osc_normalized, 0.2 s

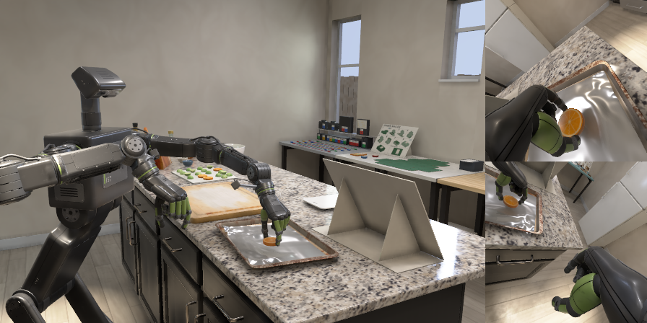R 429 -286 169, -1 0 -100, 100 0 -1, 30, tips 15 15 125, 15 78 125, 7 44 74, -9 41 66, -21 39 60. L 652 -19 47, -1 0 -100, -70 71 1, 31, tips 16 -15 124, 15 -78 125, 6 -45 63, -10 -43 56, -22 -42 51. Base. Camera 851 -1286 534, -22 96 -18, 97 23 0

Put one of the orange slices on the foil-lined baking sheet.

[-0.001, 0.004, 0.001, 0.000, 0.000, 0.000, 0.37, 0.000, 0.000, 0.000, 0.000, 0.000, 0.000, 0.000, 0.000, 0.000, 0.000, 0.000, 0.000, 0.000, 0.000, 0.000, 0.008, -0.007, -0.091, 0.000, 0.000, 0.000, 0.67, -0.005, 0.034, 0.001, -0.005, -0.031, 0.002, 0.000, 0.000, 0.000, 0.000, 0.000, 0.000, 0.000, 0.000, 0.000, 0.000, 0.000, 0.000]
